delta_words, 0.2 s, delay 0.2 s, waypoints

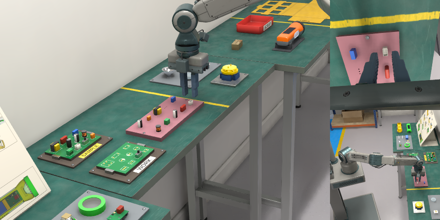R 28 646 1494, 0 100 1, 86 1 -51, 22. Camera 700, -3 42 91, 100 7 0

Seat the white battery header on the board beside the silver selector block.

R down 22 tipaway 0
